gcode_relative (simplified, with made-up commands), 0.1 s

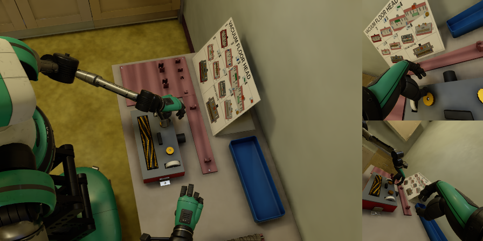R 477 -221 953, 32 56 -77, 36 68 64, 23, tips 15 28 125, 24 66 126, 6 66 125, -10 41 66, -21 39 60. L 534 128 826, 3 -4 -100, -96 -29 -2, 29, tips 11 -29 123, 23 -73 126, 7 -73 125, -10 -40 66, -21 -39 59. Base. Camera 295 -560 2171, 17 44 -88, 96 -27 5

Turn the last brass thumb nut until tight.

T1 G91 G1 X0.0 Y0.0 Z0.0 A0.0 B0.0 C0.0 S23.3
T2 G91 G1 X-4.2 Y-3.0 Z0.2 A0.0 B0.0 C0.0 S33.9
T2 M100 (thumb) 1.0 1.1 0.4
